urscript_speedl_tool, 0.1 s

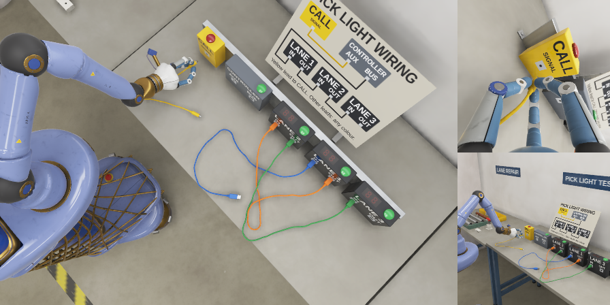R -144 1073 500, 64 47 61, 77 -44 -46, 9, tips 0 -12 146, 9 5 145, -13 8 146. Base. Camera 1143, -1 98 17, 100 1 0

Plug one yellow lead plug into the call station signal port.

speedl(in_tool([0.000, 0.000, 0.000, 0.00, 0.00, 0.00]), a=5)
rq_move(255)
set_thumb([0.000, 0.000, 0.000])
set_index([0.000, 0.000, 0.000])
set_middle([0.000, 0.000, 0.000])
set_base([0.000, 0.000, 0.00])
